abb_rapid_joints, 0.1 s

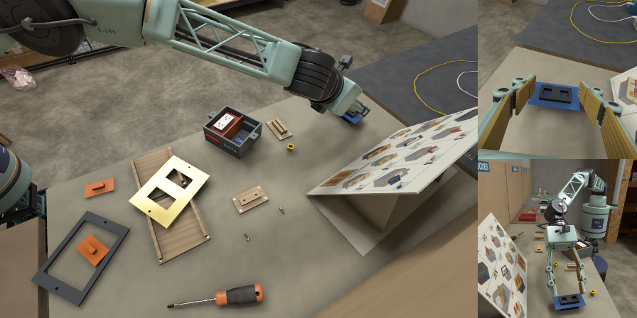R joints 27 77 35 -126 -36 -73, 1263 -461 70, 77 13 -62, 17 -99 0, 87. Torso joints 140. Base. Camera 688 -809 570, 25 52 -82, 89 -45 -1
MoveAbsJ [27.4,76.5,35.5,-126.3,-35.6,-73.2], vmax, fine, tool0;
g_MoveTo 87.0;
Set_torso [140.3];
Set_base [0.0,0.0,0.0];

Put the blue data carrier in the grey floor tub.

MoveAbsJ [27.2,77.7,34.6,-124.8,-34.8,-74.5], vmax, fine, tool0;
Set_base [0.0,0.1,0.0];
